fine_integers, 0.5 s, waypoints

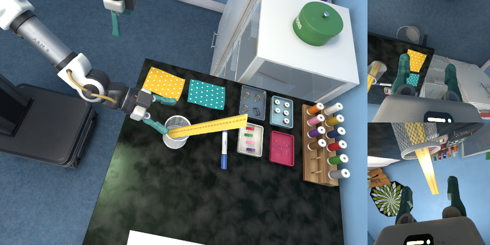R 694 -65 166, 95 -2 -32, 2 100 0, 72. L 497 174 200, 0 0 -100, 0 100 0, 72. Camera 705 -282 678, 6 38 -92, 97 20 15
69367,-6500,16557,120,18947,-155,7200,49700,17366,20001,-4,-31391,9,7200

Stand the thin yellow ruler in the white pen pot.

67449,-6522,18679,149,18961,-186,7200,49710,17355,20001,-5,-31411,-3,7200
